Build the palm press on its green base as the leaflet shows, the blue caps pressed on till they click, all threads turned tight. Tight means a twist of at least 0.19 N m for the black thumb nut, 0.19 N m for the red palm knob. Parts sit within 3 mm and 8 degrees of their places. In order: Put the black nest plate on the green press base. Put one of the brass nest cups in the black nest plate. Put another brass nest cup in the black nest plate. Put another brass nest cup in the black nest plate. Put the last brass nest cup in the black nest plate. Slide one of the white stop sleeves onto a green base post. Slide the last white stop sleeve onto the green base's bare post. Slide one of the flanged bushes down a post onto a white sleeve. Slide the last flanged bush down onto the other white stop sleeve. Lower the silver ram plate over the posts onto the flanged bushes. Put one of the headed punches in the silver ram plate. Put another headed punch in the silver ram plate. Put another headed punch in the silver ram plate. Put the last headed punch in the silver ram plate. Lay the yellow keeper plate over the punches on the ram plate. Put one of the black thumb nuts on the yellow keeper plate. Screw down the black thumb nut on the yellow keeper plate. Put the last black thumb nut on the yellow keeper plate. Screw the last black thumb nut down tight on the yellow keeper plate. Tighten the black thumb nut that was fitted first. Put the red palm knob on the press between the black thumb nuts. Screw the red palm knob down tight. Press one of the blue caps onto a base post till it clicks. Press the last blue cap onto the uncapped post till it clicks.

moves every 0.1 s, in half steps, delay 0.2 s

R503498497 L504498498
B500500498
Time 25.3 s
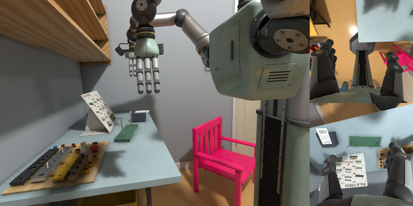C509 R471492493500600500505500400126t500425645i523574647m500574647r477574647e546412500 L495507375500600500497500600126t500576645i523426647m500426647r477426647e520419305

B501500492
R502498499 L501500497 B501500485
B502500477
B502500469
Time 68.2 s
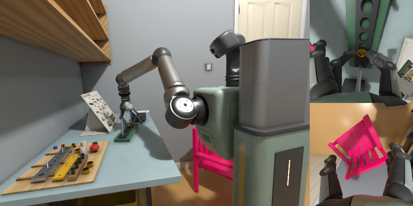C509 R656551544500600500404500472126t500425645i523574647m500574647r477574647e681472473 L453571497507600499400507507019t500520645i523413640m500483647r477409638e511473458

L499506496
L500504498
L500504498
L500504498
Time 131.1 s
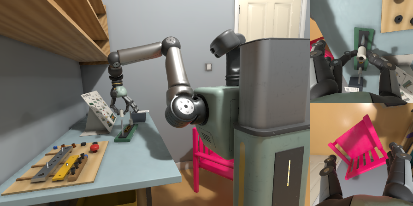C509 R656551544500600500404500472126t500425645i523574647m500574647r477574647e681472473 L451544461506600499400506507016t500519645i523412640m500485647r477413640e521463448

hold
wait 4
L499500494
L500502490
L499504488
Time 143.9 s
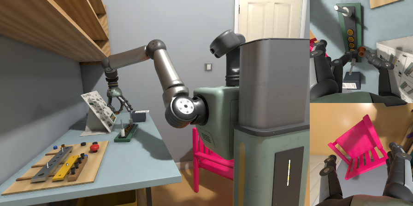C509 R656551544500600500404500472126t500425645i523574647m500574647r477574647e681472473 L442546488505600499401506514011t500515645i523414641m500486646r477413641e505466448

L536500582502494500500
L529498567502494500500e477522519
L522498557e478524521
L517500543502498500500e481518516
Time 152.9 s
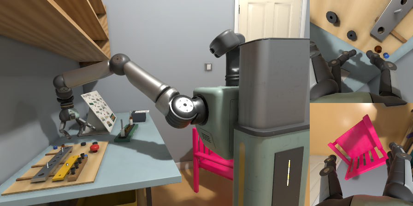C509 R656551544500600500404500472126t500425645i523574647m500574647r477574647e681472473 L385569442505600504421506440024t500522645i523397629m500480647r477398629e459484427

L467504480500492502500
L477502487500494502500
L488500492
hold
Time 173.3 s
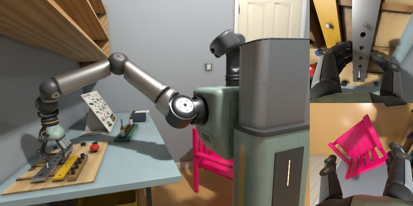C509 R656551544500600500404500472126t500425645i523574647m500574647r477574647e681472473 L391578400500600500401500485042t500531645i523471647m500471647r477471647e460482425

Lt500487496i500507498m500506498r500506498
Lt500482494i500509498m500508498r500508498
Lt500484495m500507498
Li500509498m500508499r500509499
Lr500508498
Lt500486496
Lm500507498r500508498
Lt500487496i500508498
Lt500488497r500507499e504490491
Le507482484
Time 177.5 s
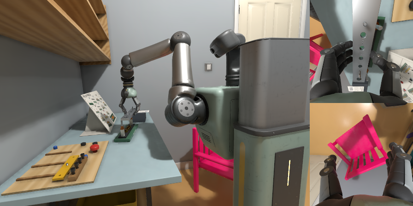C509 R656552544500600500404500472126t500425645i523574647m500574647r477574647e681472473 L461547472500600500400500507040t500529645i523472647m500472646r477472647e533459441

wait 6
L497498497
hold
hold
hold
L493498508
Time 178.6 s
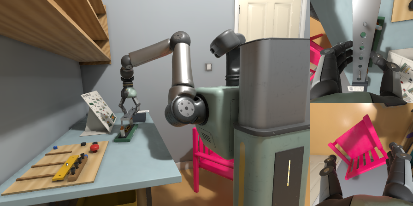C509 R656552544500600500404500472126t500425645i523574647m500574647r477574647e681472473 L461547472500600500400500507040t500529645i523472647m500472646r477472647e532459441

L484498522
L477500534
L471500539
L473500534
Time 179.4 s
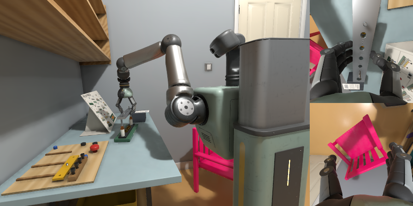C509 R656551544500600500404500472126t500425645i523574647m500574647r477574647e681472473 L453548484501600499400501507040t500529645i523472647m500472646r477472647e521461445

L495508503
L498516500
L500524500
L500530498
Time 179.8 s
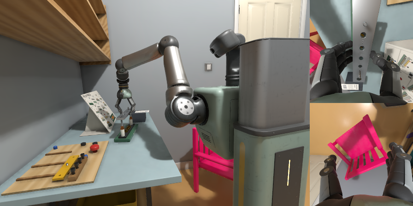C509 R656551544500600500404500472126t500425645i523574647m500574647r477574647e681472473 L452551485501600499400501507040t500529645i523472647m500472646r477472647e519462447

L500532498
L500526498
L502516498
hold
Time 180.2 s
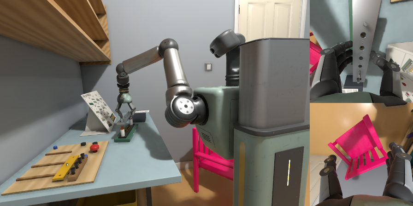C509 R656552544500600500404500472126t500425645i523574647m500574647r477574647e681472473 L452558486501600499400501507040t500529645i523472647m500472646r477472647e519465451

hold
L500496498
L500498498
hold
hold
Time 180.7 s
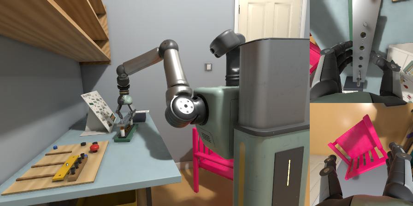C509 R656551544500600500404500472126t500425645i523574647m500574647r477574647e681472473 L452559486500600500400500507040t500529645i523472647m500472646r477472647e519465451

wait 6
L502498498
L502502498
L502504498
L500502498
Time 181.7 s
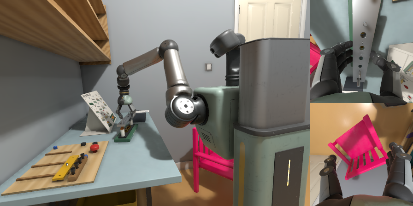C509 R656551544500600500404500472126t500425645i523574647m500574647r477574647e681472473 L452560486500600500400501507040t500529645i523472647m500472646r477472647e520466451

L500502498
L500502498
L500502498
L500502498
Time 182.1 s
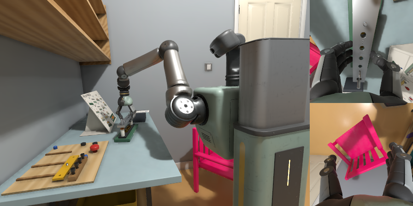C509 R656552544500600500404500472126t500425645i523574647m500574647r477574647e681472473 L452561486501600499400501507040t500529645i523472647m500472646r477472647e519466452

L500502498
L500504498
L502504498
L502504498
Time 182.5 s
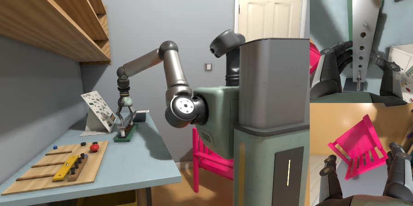C509 R656551544500600500404500472126t500425645i523574647m500574647r477574647e681472473 L452562486500600500400501507040t500529645i523472647m500472646r477472647e519467453

L500502498
hold
hold
hold
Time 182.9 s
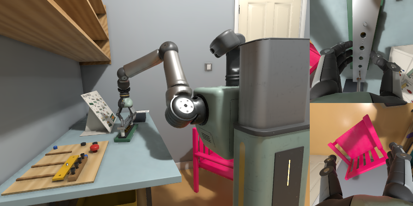C509 R656551544500600500404500472126t500425645i523574647m500574647r477574647e681472473 L452563486501600499400501507040t500529645i523472647m500472646r477472647e519467453

L502500498t500492499i500503499m500503500r500502500
Lt500504503i500490502m500491503r500487503
Lt500526505i500459501m500475504r500454499
Lt500541501i500435488m500459500r500439490
L500500498t500539499i500443485m500466498r500445484
Lt500527496m500478496r500465483
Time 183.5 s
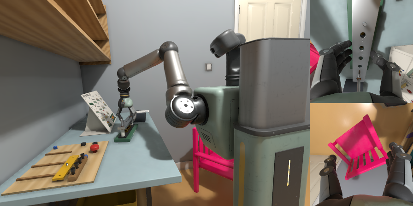C509 R656552544500600500404500472126t500425645i523574647m500574647r477574647e681472473 L452563486500600500400500507064t500540649i523451650m500458650r477447650e519467453

Li500485491m500489497r500481488
Lt500508497i500491493r500490492
Lt500506497i500492494
L499490496t500500499m500504500
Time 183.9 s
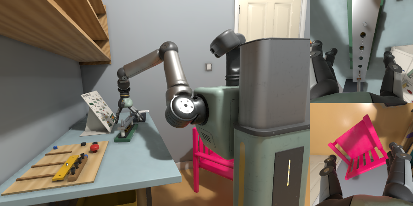C509 R656552544500600500404500472126t500425645i523574647m500574647r477574647e681472473 L452564486500600499400501507125t500571647i523404634m500428647r477400632e519467453

L499472496t500495499m500508500
L495456487t500491500m500511500
L489448468t500489500m500511500e495476468
L480448447t500490500m500511500
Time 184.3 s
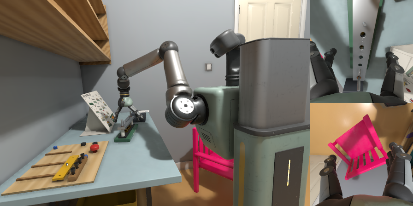C509 R656552544500600500404500472126t500425645i523574647m500574647r477574647e681472473 L452560485500600499400500507120t500571645i523397629m500433647r477402633e520465451

L474450428500500498500t500492500m500511500
L469460413t500494500m500511500
L467474405t500494500m500511500
L465490403500500498500t500493500m500511500
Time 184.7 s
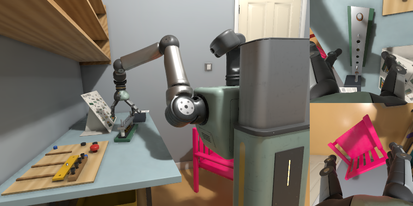C509 R656552544500600500404500472126t500425645i523574647m500574647r477574647e681472473 L447549473501600500400501507096t500560646i523397629m500446647r477402633e519460443

L465502403t500492499m500511500
L465510403t500491499m500511500
L467516403t500491500m500512500
L467522403t500491500m500512500
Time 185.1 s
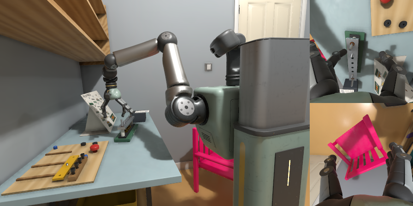C509 R656551544500600500404500472126t500425645i523574647m500574647r477574647e681472473 L440547452502600500400502507076t500553645i523397629m500459647r477402633e514459441

L467526405500500498500t500491500m500512500e454506494
L467530405t500491500m500512500e447506489
L468534407t500491500m500506500e445510491
L469536411t500490500m500506500
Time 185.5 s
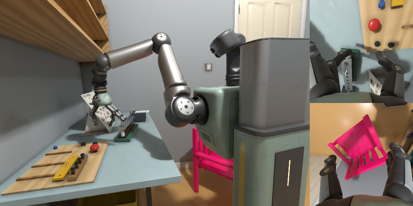C509 R656552544500600500404500472126t500425645i523574647m500574647r477574647e681472473 L432553431503600501400503507054t500544645i523397629m500472647r477402633e504460439

L469536413t500489500
L473532420t500488500
L477530429498498498500t500487500
L482524443t500497499m500506498r500496496
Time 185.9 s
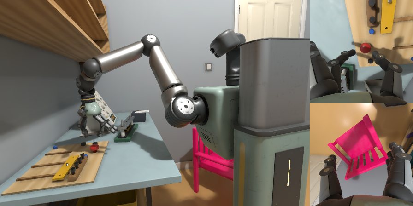C509 R656551544500600500404500472126t500425645i523574647m500574647r477574647e681472473 L425560412503600500400503507036t500533645i523397629m500479647r477402633e492463436

L484518454500500500500t500491497i500503502m500516494r500498498
L489512466t500497500i500501500m500499500r500496496
L493508477t500497499m500500501
L497504486t500499501i500498498m500491503
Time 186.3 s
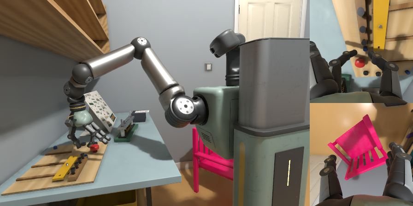C509 R656551544500600500404500472126t500425645i523574647m500574647r477574647e681472473 L421566400505600500400504506018t500524644i523399630m500488644r477403634e483466432

L499500494i500499499
hold
hold
hold
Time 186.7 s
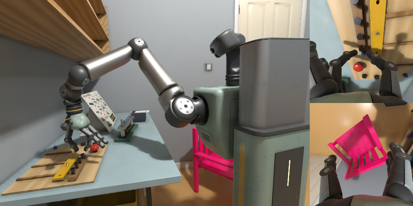C509 R656551544500600500404500472126t500425645i523574647m500574647r477574647e681472473 L420567398504600500400504506024t500522645i523398629m500481647r477403634e482466432

hold
hold
L502498500
hold
hold
hold
L502500498
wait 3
L502508500
L502518498
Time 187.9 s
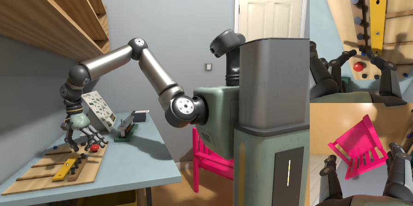C509 R656551544500600500404500472126t500425645i523574647m500574647r477574647e681472473 L420567398504600500400504506024t500522645i523398629m500480647r477403634e482466432

L502522498
L502522498
L502516498
L500510498
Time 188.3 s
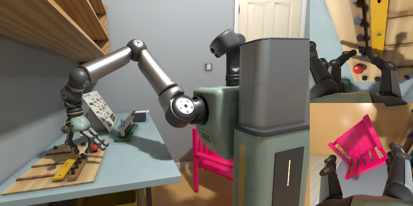C509 R656551544500600500404500472126t500425645i523574647m500574647r477574647e681472473 L421571398504600500400504506024t500522645i523398629m500480647r477403634e480468433

L500504500
hold
hold
hold
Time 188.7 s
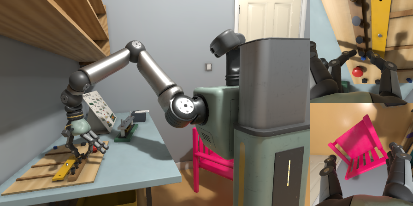C509 R656551544500600500404500472126t500425645i523574647m500574647r477574647e681472473 L420573398504600500400504506024t500522645i523398629m500480647r477403634e479469433

Lt500497500i500499500m500503500
L502500498t500495500m500505500
hold
Lt500495500m500505500
Lt500495500m500505500
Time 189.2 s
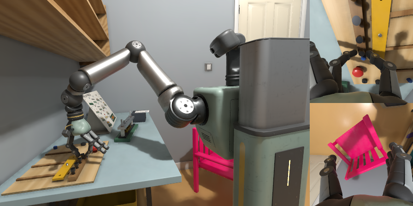C509 R656551544500600500404500472126t500425645i523574647m500574647r477574647e681472473 L421573398504600500400504506017t500519645i523397629m500484647r477403634e479469433

Lt500495500
Lt500498499i500501501m500505498r500496496
Lt500497498i500504504m500507497r500499499
Lt500495498i500506505m500509496r500501501
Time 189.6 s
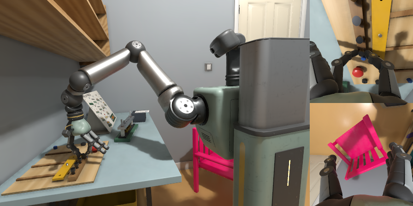C509 R656551544500600500404500472126t500425645i523574647m500574647r477574647e681472473 L421573398504600500400504506012t500516645i523397629m500486647r477403634e479469433

Li500507505m500508497r500502501
Li500505504r500501501
Li500506505r500501501
Li500507504r500504503
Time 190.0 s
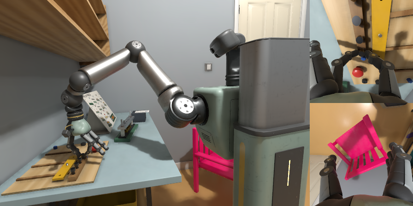C509 R656551544500600500404500472126t500425645i523574647m500574647r477574647e681472473 L421573398504600500400504506011t500516645i523404635m500487646r477405636e479469433

L500490498i500504503r500502501
L500474498
L504462511i500503502r500501500
L513458530i500502501r500503502
